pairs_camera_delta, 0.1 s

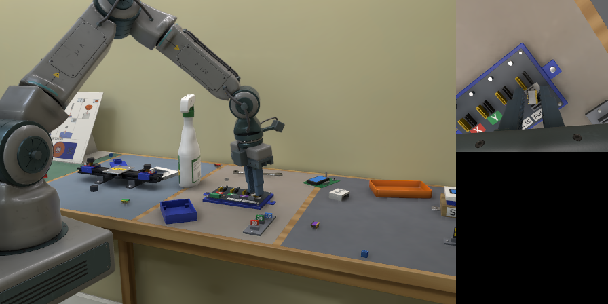R 69 93 1096, 13 94 31, 56 19 -80, 19. Base. Camera 382, -1 -97 -23

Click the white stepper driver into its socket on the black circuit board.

position x=+0 y=+4 z=+1 | base forward=+0 left=+0 turn_left=+0.0
